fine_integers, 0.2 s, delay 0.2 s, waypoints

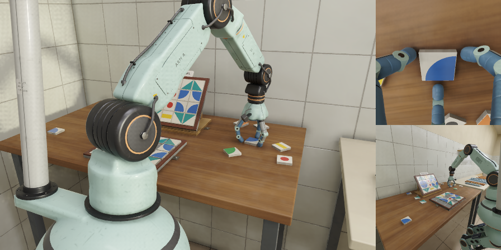R 512 -175 14, 1 0 -100, 66 75 1, 66, tips 0 -41 146, 36 20 146, -36 20 147. Base. Camera -494 -351 471, 85 38 -37, 40 -92 -1
51215,-17481,1447,11067,29261,98,6632,0,-4095,14623,3632,2014,14614,-3572,2012,14679,0,0,0

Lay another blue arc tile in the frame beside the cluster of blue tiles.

51207,-17464,962,11042,29190,274,4200,0,-2804,14645,2628,1517,14715,-2476,1415,14680,-71,-8,-2
